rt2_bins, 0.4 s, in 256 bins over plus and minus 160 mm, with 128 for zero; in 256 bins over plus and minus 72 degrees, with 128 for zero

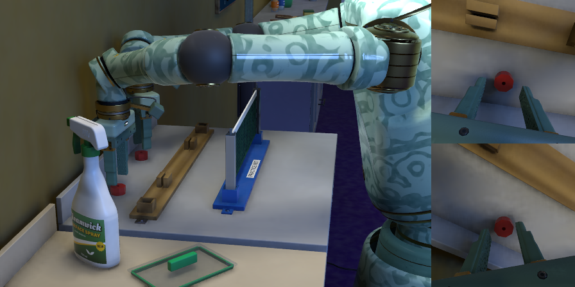R 666 -20 42, -1 -1 -100, -66 75 0, 37. L 655 195 42, -1 0 -100, 5 100 0, 50. Base. Camera 211 1468 538, 18 -93 -31, -98 -19 0

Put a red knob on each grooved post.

0 129 129 124 128 128 145 170 128 128 123 127 128 135 139 128 128 128
